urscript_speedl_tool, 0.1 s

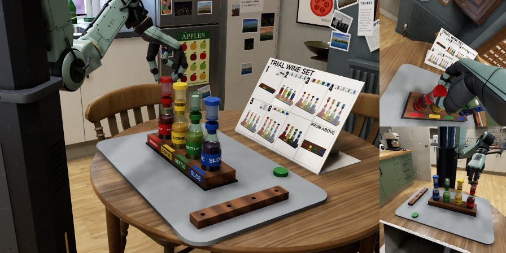R -73 321 1321, 0 100 0, 98 0 20, 33, tips 19 28 148, 31 81 150, 7 81 149, -13 51 67. Base. Camera 576, 0 35 94, 100 0 0

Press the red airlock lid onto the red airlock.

speedl(in_tool([0.001, 0.000, 0.004, 0.00, 0.00, 0.00]), a=5)
rq_move(215)
set_thumb([-0.011, -0.082, 0.048])
set_index([0.008, 0.047, 0.028])
set_middle([0.000, 0.043, 0.021])
set_ring([0.000, 0.000, 0.000])
set_base([0.000, 0.000, 0.00])
